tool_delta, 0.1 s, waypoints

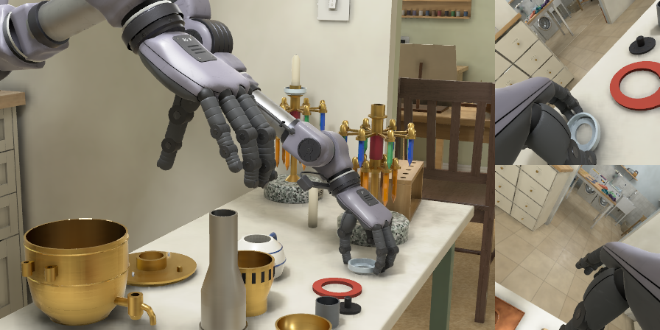R -33 174 772, 0 100 0, 88 0 -47, 96, tips 15 -12 123, 26 105 124, 5 106 125, -16 106 122, -40 102 103. L 221 488 1358, 0 100 0, -75 -1 66, 54, tips 15 -11 124, 24 -81 125, 5 -80 125, -11 -40 66, -27 -38 60. Base. Camera 506, 0 22 98, 100 -1 0

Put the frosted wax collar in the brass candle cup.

R500500501t500500500 L500500487500500500483t501486499i499507500m500506499r500500495l500500497 B500500500
